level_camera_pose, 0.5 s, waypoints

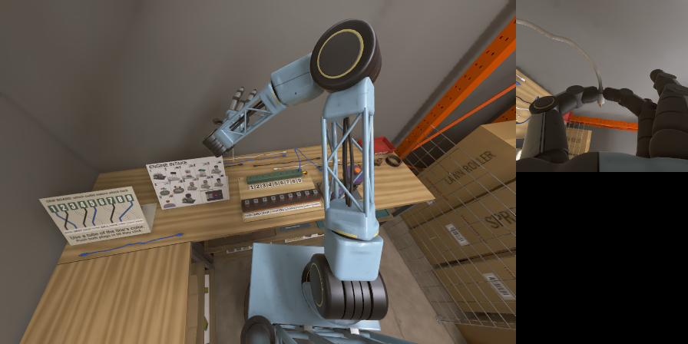R -51 485 733, 38 11 92, 4 -99 10, 5, tips 0 -17 158, 30 91 178, 0 12 161, -30 91 178. Base. Head 3 53. Camera 1005, 0 80 60, 100 0 0
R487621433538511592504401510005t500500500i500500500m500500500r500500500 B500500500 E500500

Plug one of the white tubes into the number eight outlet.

R488621433538511592505401510000t500508495i500503500m500487493r500502499
